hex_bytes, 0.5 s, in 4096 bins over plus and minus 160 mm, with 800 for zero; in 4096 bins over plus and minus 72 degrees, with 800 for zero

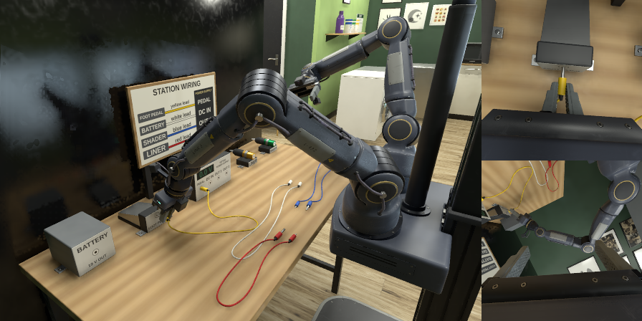R 194 231 1065, -40 31 -86, 79 -36 -50, 110. L -237 524 791, -38 89 25, 56 0 83, 12. Base. Camera 1398, 0 39 92, 100 1 0

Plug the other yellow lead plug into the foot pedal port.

8017FF7FF80080080000090980C88B800800800FFF7FB800801
